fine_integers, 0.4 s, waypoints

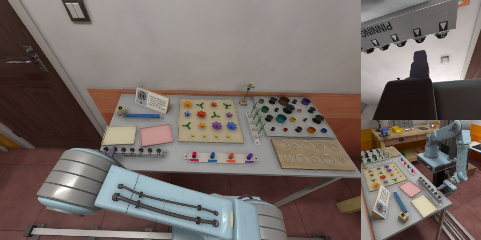R 342 490 73, 98 -2 -18, 2 100 2, 0. Base. Camera 16 186 697, 63 1 -77, 2 -100 0
34181,48969,7310,284,17565,4,0,0,0,0

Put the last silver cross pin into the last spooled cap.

40330,49061,10297,5202,20163,366,900,-7,48,2
